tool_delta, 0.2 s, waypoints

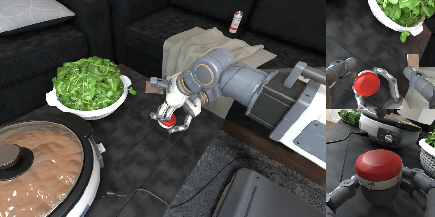R 70 516 451, -78 28 -56, -63 -30 72, 55, tips 0 -37 145, 12 35 146, -12 35 147. L 33 402 432, -38 82 43, 6 -44 90, 73, tips 0 46 146, 12 -44 147, -12 -44 147. Camera 585, 8 70 71, 99 -12 0

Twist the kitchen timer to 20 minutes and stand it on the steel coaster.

R493545480493501482486t500526493i500479495m500479496 L474528519500500500499t500500500i500500500m500500500
